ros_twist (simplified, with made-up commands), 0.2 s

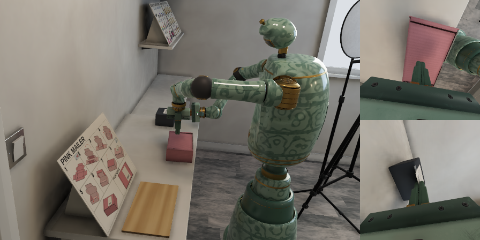R 551 -313 878, 99 9 -10, 10 0 99, 0. L 498 41 910, -3 0 -100, -99 -14 3, 0. Base. Camera 269 1468 1551, 14 -92 -37, -98 -18 7

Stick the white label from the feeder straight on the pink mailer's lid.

right_twist: {linear: {x: 0.000, y: 0.000, z: 0.000}, angular: {x: 0.00, y: 0.00, z: 0.00}}
right_gripper: {position: 0.000}
left_twist: {linear: {x: 0.106, y: -0.054, z: 0.027}, angular: {x: 0.02, y: -0.08, z: 0.01}}
left_gripper: {position: 0.000}
cmd_vel: {linear: {x: 0.000, y: 0.000}, angular: {z: 0.00}}
